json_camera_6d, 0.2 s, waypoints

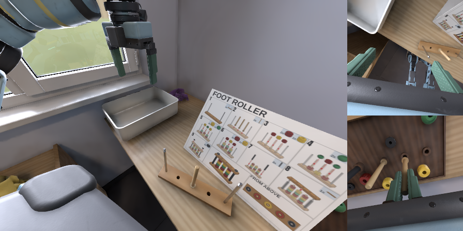R 643 190 292, 0 77 64, -67 -48 57, 11. L -108 -117 336, 0 78 63, 88 30 -37, 110. Base. Head 28 39. Camera 1237, 0 -78 -63
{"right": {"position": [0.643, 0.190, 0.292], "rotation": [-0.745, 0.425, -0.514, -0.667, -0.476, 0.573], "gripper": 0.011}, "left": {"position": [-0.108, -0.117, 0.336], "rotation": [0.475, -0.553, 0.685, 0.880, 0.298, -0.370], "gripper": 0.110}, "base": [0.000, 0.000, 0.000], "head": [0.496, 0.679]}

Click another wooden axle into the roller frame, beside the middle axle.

{"right": {"position": [0.641, 0.148, 0.256], "rotation": [-0.745, 0.424, -0.514, -0.667, -0.475, 0.574], "gripper": 0.006}, "left": {"position": [-0.108, -0.117, 0.336], "rotation": [0.475, -0.553, 0.685, 0.880, 0.298, -0.370], "gripper": 0.110}, "base": [0.000, 0.000, 0.000], "head": [0.496, 0.679]}
